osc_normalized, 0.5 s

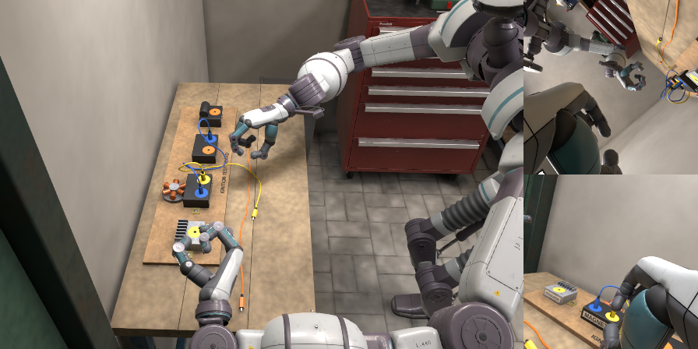R 721 32 108, 35 45 -82, 84 23 49, 11, tips 24 36 133, 26 81 135, 9 54 93. L 808 401 229, 66 -71 24, 73 68 -1, 11, tips 24 -36 133, 26 -80 135, 9 -54 92. Base. Camera 657 1020 972, 1 -73 -68, -100 -3 1

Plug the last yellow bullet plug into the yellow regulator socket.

[-0.094, 0.281, -0.207, 0.020, 0.463, -0.322, 0.82, 0.000, 0.000, 0.000, 0.000, 0.000, 0.000, 0.000, 0.000, 0.000, 0.002, 0.022, 0.001, 0.003, -0.005, -0.010, 0.81, 0.000, 0.000, 0.000, 0.000, 0.000, 0.000, 0.000, 0.000, 0.000, 0.000, 0.000, 0.000]
